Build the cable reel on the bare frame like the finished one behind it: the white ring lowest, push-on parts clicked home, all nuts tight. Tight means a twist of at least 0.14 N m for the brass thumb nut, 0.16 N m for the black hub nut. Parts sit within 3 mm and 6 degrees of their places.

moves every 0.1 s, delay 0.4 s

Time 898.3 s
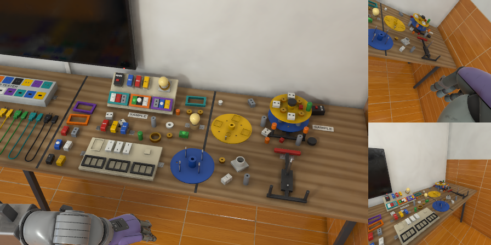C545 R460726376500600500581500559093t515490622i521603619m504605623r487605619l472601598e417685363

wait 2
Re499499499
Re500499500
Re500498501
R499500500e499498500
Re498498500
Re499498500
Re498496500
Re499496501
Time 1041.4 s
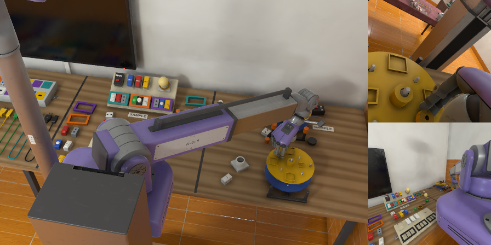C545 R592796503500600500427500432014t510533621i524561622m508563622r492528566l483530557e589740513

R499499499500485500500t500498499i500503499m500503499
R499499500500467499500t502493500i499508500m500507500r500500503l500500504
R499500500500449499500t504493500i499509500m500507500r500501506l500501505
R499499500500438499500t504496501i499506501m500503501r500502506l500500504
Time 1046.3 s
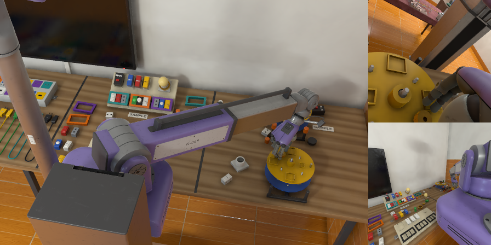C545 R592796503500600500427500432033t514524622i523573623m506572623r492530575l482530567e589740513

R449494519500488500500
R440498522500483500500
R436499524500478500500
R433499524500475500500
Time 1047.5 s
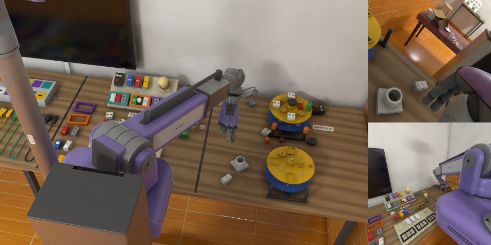C545 R541790524501600500485500401037t515522622i524574623m506574623r492531578l482532570e530734531

R435500524501476501500
R436501524501476501500
R441507522501477501500
R447517520500480501500
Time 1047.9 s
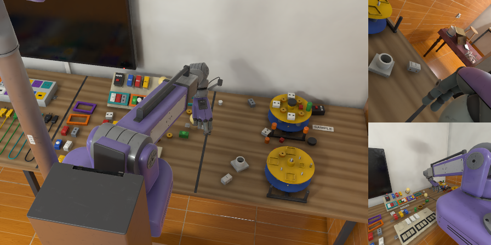C545 R516790534501600500518499402037t515522622i524574623m506574623r492531578l482532570e501734537

R458528516500484501500
R471535512500489501500
R483538507501493501500
R492535503
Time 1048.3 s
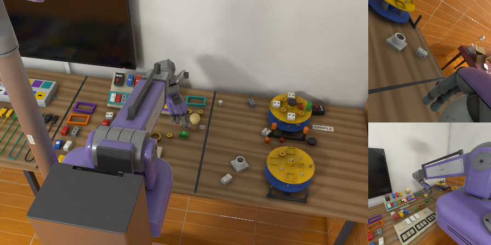C545 R493792543501600500547500412037t515522622i524574623m506574623r492531578l482532570e475734541

R497525500
hold
hold
R501499500
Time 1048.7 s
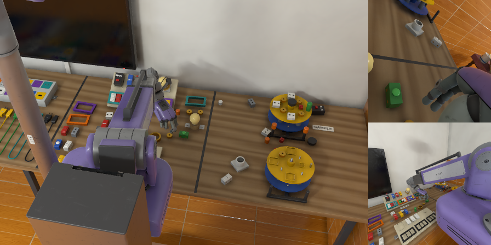C545 R482805548501600500559500419037t515522622i524574623m506574623r492531578l482532570e461745544

hold
hold
hold
R502499499
hold
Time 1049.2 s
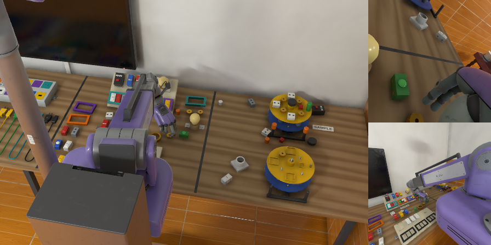C545 R481810548500600500559500419037t515522622i524574623m506574623r492531578l482532570e460750544

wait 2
R501509499t500501500i500498500m500499500
R501517499t500505500i500495500m500495500
R501518500i500495500
R501512500i500495500m500495500
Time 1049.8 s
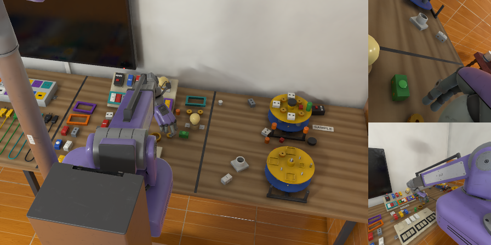C545 R482810548500600500559500419037t515522622i524574623m506574623r492531578l482532570e461750544

R500506499t500503500i500495500m500495500
R500502499t500503500i500495500m500495500
Rt500503500i500495499m500495500
Rt500504500i500494499m500495500
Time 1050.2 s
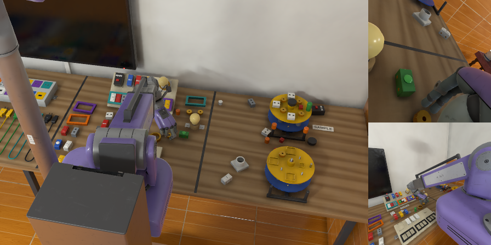C545 R482815548500600500559500419028t515526622i524569623m506569623r492531578l482532570e461754545

Rt500499500i500497499m500495500
Rt500501500i500502500m500499500
Rt501506498i499500500m500499499r500500499
Rt501513496i499497499m500497498r500499496l501500497
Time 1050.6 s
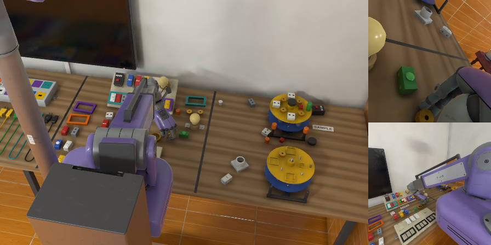C545 R482816548500600500559500419020t515528622i524564623m506564623r492531578l482532570e461756545

Rt501510497l502499496
R501493499i499495499m500495498r500499496
R501482499r500499496l502499496
R501466500500499500500r500499496l501499496
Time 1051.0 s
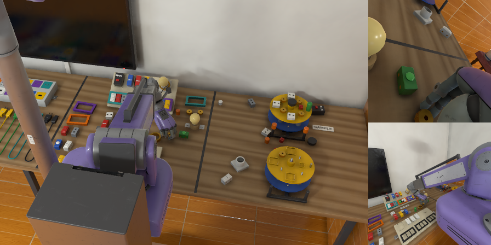C545 R482816548500600500559500419019t515529622i524564623m506563623r492531578l482532570e461756545

R502451500r500499496l501499496
R508441500500493500500r500499496l501499496
R519438501500484500500t501509498r500499496l501500497
R531445501500473500500t501510497i499494499m499494498r500499496
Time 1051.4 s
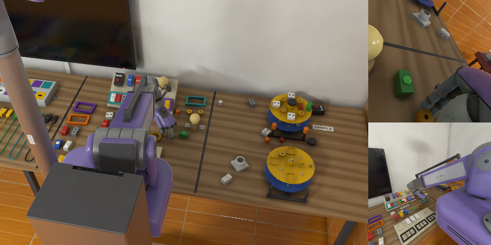C545 R482812548500600500559500420018t515530621i523564623m507562623r492530573l483531565e461753544

R542460501500464500500t501512497r500499496l500501499
R550476504500458499500r500500496l500501499
R555488509500456499500t501513496i499493498m500493497l500501499
R558496514500455499500l500501499
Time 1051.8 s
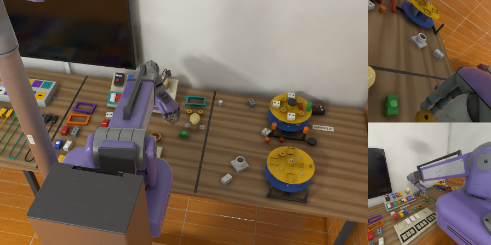C545 R486790548500600500570501428017t515530621i523563623m506562623r492528569l484530560e462736542

R562499519501455499500
R565499517501455499500r499500497
R568499511501456499500
R568500499502456499500
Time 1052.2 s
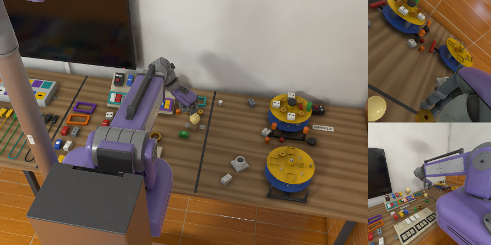C545 R502782549499600500594501467017t515531622i523563623m506562623r492528566l483531558e471726531

R565500487502457499500
R559499475502457499500
R551499464501458499500
R543499455501457499500
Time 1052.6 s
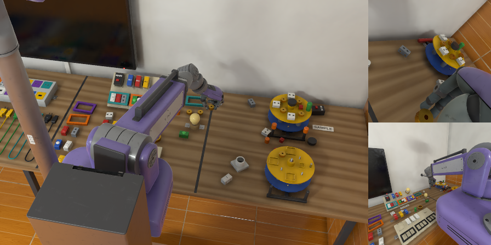C545 R526782555498600498597502525017t515531622i523563623m506561622r492528564l483531557e491726523

R534499448501457499500
R530499449502456499500
R536499456501455500500t500512496m500494498r500501498
R545499464501455500500
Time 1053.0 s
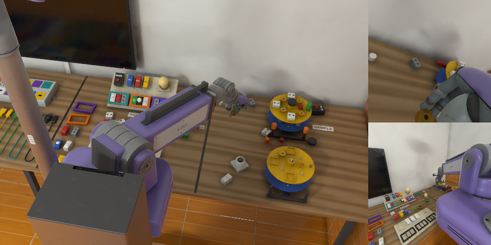C545 R550782545498600498564502577017t515531622i523563623m506561622r492528564l483531557e516726506

R550499466500455500500
R550499465500455500500
R549500462499455500500
R547500460499455500500
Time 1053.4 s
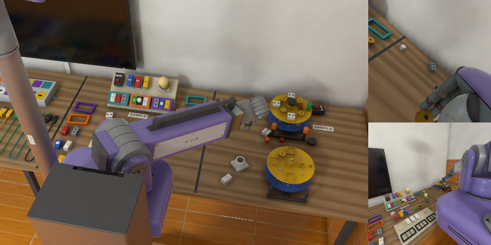C545 R560782528500600500519500598017t515531622i523563623m506561622r492528564l483531557e538727487

R546500457498455500500
R545500455498455500500
R543500453498455500500
R540502452498457500500
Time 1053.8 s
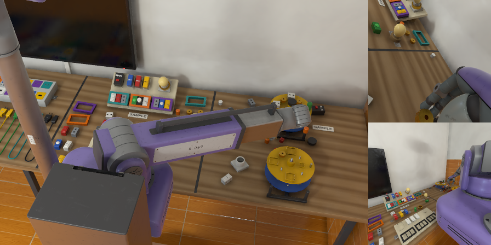C545 R579782514500600501462499592017t514531622i523563623m506562623r492529564l483531556e570727481

R536509453498463500500
R529516460498470500500
R519524474498478500500
R508524488498485500500
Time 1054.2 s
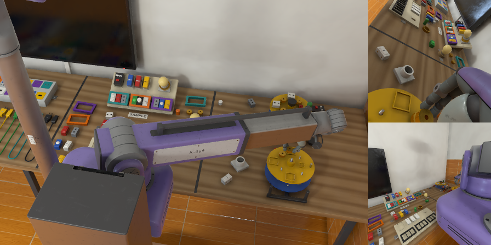C545 R596782497501600501417500556017t514531622i523563623m506562623r492529564l483531556e596728477

R502516496498492499500
hold
hold
R499499501499500500500
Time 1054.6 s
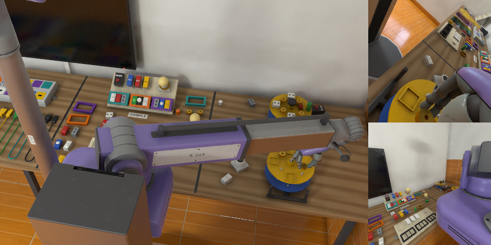C545 R607787482500600502402500517017t514531622i523563623m506562623r492529564l483531556e611733474

hold
R499501501498501501500
R499503501497502502500
R499506501
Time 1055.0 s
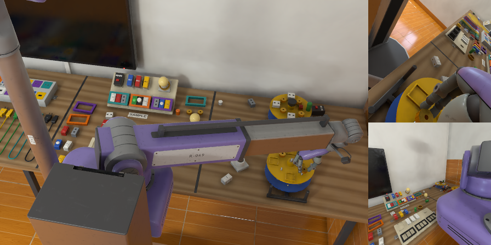C545 R607791480501600500401501511017t514531622i523563623m506562623r492529564l483531556e611736475

R499506501
R499506501499499501500
R500506501499497501500
R500505500500496500500
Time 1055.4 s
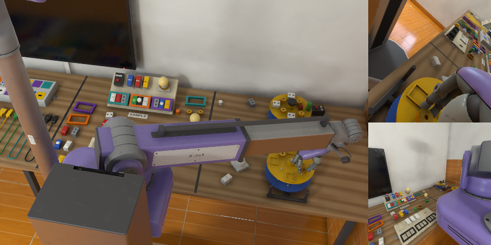C545 R607792481499600497401499512017t514531622i523563623m506562623r492529564l483531556e612737476

hold
Ri500493499m499492497
hold
hold
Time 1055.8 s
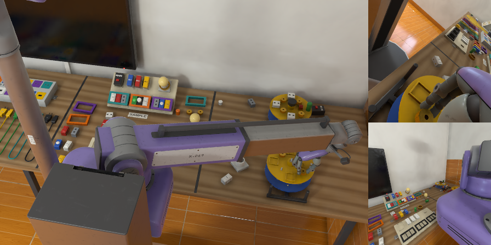C545 R607795481497600496401498510017t514531622i523563623m506562623r492529564l483531556e613740477

R500499499501512499500
R500499499503525498500
R500499499503542497500
R500499499501554498500t503512497
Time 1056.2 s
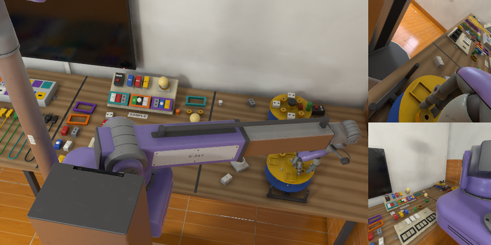C545 R607795481498600497400498508016t514531622i524563623m506562623r492529564l483531556e612741478

R500499499500561499500
R500499499501564500500
R499499499501564499500
R499499499501564499500
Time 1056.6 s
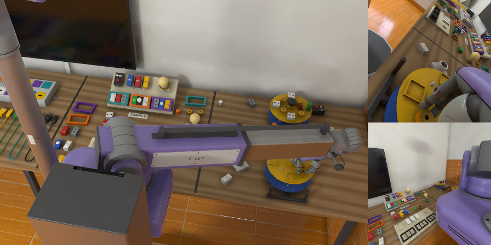C545 R607795481500600499407500536016t513531621i524562623m505562623r492529564l483531556e611740470

R499499500501563499500
R500499500501563499500
R500499499500564499500
R499500499500563499500
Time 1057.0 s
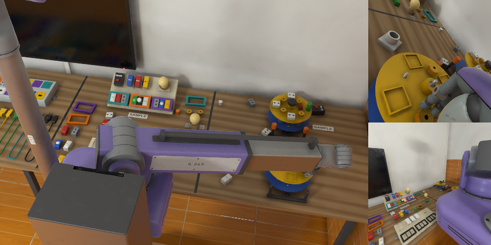C545 R607795481499600499471501596016t514531622i525562623m505562623r492529564l483531556e598739454

R499499500500560499500
R499499500500557499500t503513495m500494497
R499500501500553499500
R499500501500551499500
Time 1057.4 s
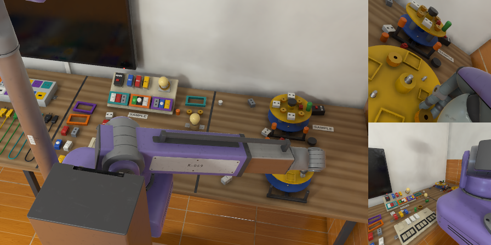C545 R607795481499600499551501586016t514531622i525562623m505561623r492529564l483531556e576738451

R500499501500551499500
R500499501499554499500
R501499501499558499500
R501499501498562499500
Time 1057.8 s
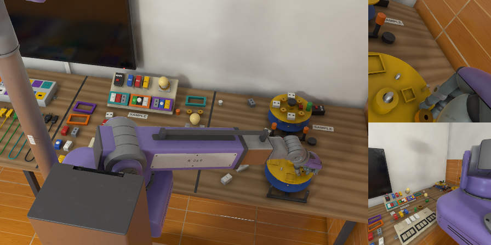C545 R607796481498600500593502538016t515531622i525562623m505561622r492529564l483531556e560738461

R501499500498563499500
R500499500499563499500
R500499500499564500500
R500499500499564501500
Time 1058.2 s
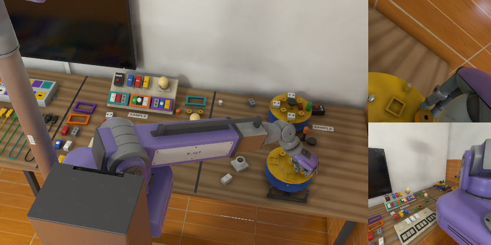C545 R607795481499600501595502470016t514530622i525562623m505561622r492529564l483531556e558738476

R500499500499564501500
R500499500499564501500
R501499500500564501500
R501499500500563501500t504513496i498494498m500495498
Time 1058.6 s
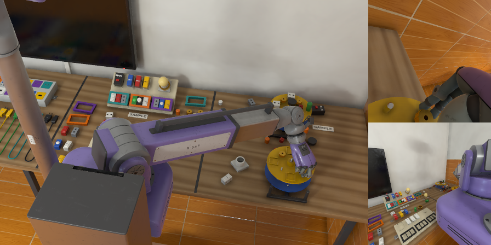C545 R607796481501600501533501406016t514530622i524562623m505561622r492529564l483531556e570739493

R501499499500560501500
R500499499500540501500
R500499499500519501500
R500499499500505501500
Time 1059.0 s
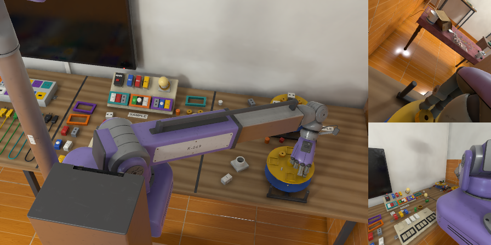C545 R607796481501600500462501408016t514530622i524562623m505561622r492529564l483531556e591740498

hold
hold
R500499499500499500500t502506498i499496499m500497499r500500499
R500499499500497500500t501500500i500501500m501500500r500500499l500500499
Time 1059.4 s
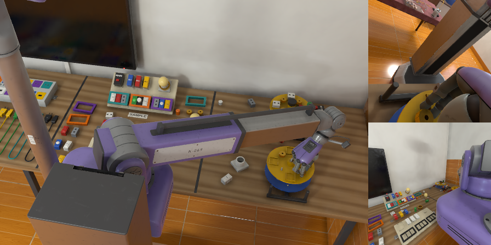C545 R607796481501600500418500442017t514530622i524563622m505561622r492529564l483531556e604740492

R500499499500496500500t500499500m500501500r499500500l499500500
R500499499500495500500i500501500r499500500l500500501
R500499500500492500500t500499500i500501500m500501500r500501500l501500501
R499499500500485500500m500501500r501500500l501500500
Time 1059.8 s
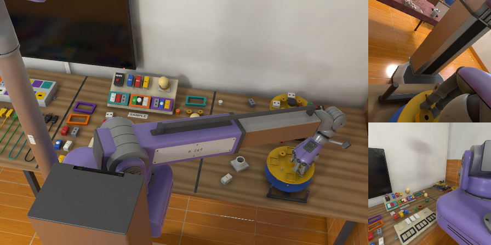C545 R607796481500600500419500442017t514530622i524563623m505561622r492529564l483531556e605740492

R499499500500468499500t500496500i500504500m500504500
R499499500500450499500m500504499
R499499500500438500500i500502500m500504499
R499499500500435500500t501499500i500501500m500503500r499500503l500499504
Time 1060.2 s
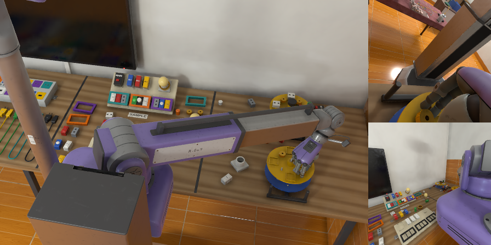C545 R607796481500600500424500435021t514528622i524565623m506564623r492529564l482531557e604740493

R499499500500435499500i500501500r499501507l500499507
R499499500500434499500i500502500r499501505l500500506
R499498500500435499500m501501500r499503506l500501509
R498499500500434499500r499502505
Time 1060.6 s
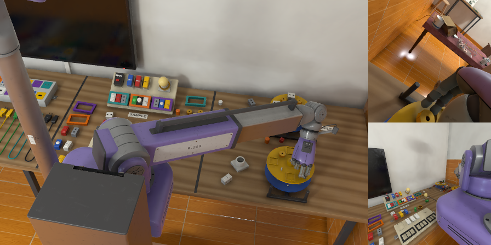C545 R607796481500600501478500402028t514525622i524568623m506568622r493529564l483531556e590740498

R498499500500435499500r500501503l500501505
R498499500501436499500r500500502l500502504
R499498499501441498500r500500502l500501502
R500499499502446498500l500501502
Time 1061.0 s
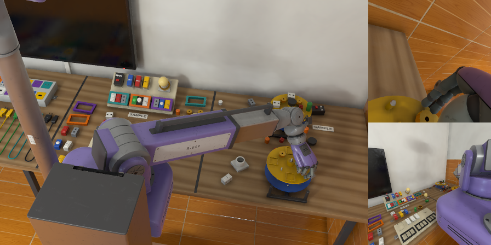C545 R608796481499600500551501414030t515525622i524570623m506570622r492530571l482531563e569739492

R500499499501450499500r500500502l500500502
R500499499501451499500r500500501
R500498499501450499500
R501499500502447500500
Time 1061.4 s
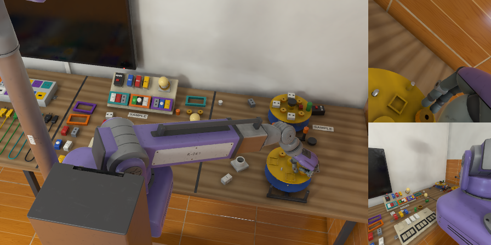C545 R607796481499600499599501488030t515525622i524570623m507570622r491531577l482532569e557738475

R501499500502442501500
R501499501502438501500
R500498501502436500500
R500498501501435500500
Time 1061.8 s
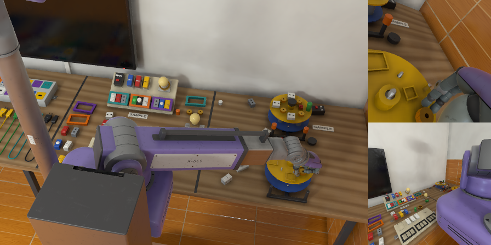C545 R607796481500600498586501551030t515525622i524570623m507570622r491532578l481532570e560738460

R500498500501435501500
R501499500501435501500
R501499500501435502500
R500499501500435502500
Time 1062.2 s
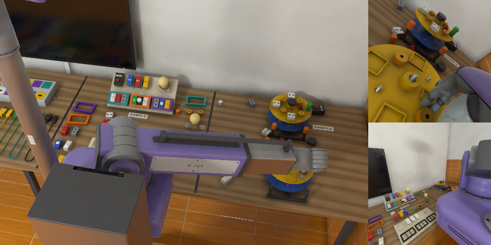C545 R607796481500600499523501597030t515525622i524570623m507570622r491532578l481532570e577739451

R500498501499434501500
R499499500499435501500
R499498501499435501500
R499498501499452502500
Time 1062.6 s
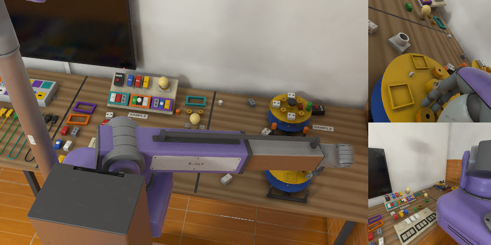C545 R607796481501600500451501587030t515525622i524570623m507570622r491532578l481532570e599740455

R500498501499475501500
hold
hold
hold
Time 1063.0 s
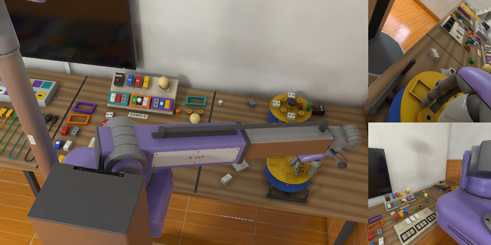C545 R607796481501600500401501511030t515525622i524570623m507570622r491532578l481532570e611740473

hold
hold
R498499501
hold
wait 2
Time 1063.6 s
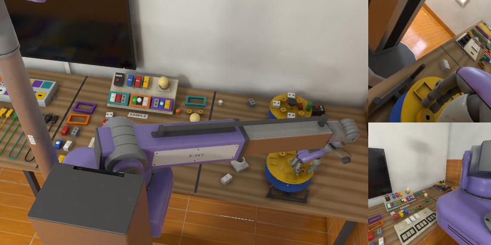C545 R607796481500600499400500498030t515525622i524570623m507570622r491532578l481532570e611740479

R499499500500501500500t500502500m500499500
R499499500500503500500t500505500i500497500m500496500
R499499500500504500500
Rt500504500m500496500
R499499500500502500500t500504500i500497500m500496500
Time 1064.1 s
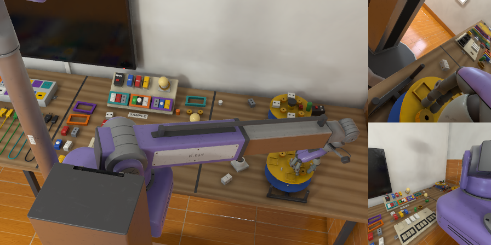C545 R607796481500600499400500498030t515525622i524570623m507570622r491532578l481532570e611740479

R499499500500503500500t500499500m500496500
R499499500501506500500i500497500m500496500
R499500500501511500500i500497500m500501500
R499500499500529500500i500497500
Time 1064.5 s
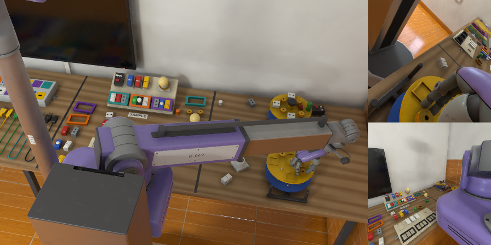C545 R607795481500600499400500502022t515529622i524567623m507566622r491532578l481532570e611740478

R499500500500548500500i500497500
R499499499500561500500i500496499
R499499500501565500500t501505499i500499500m500498500r500500499
R499499500501566500500t501510498i499498500m499495499r500499496l501500498
